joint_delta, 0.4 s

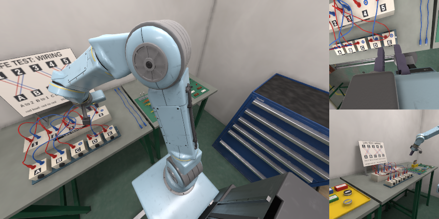R joints 2 12 37 110 -44 50 42, 496 206 1119, 44 0 -90, -2 -100 -2, 21. Torso joints 511. Base. Camera 3 137 1497, 54 -40 -74, -60 -80 0

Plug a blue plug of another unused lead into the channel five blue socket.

R615590497400607762155500 B500500500
